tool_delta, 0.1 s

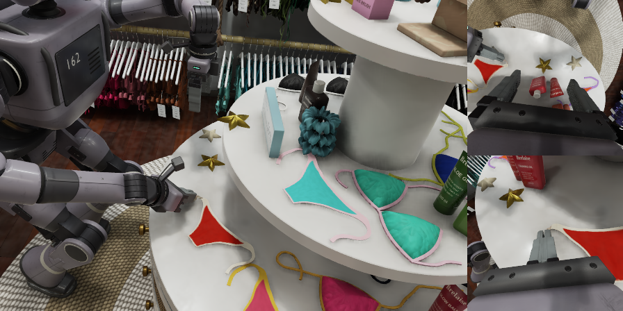R -46 715 706, 55 62 56, 72 -2 -69, 2. L -38 522 886, 0 100 0, 21 0 98, 94. Camera 743, 6 63 78, 100 -10 0

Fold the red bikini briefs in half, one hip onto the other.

R528522490497508502499 L500500500
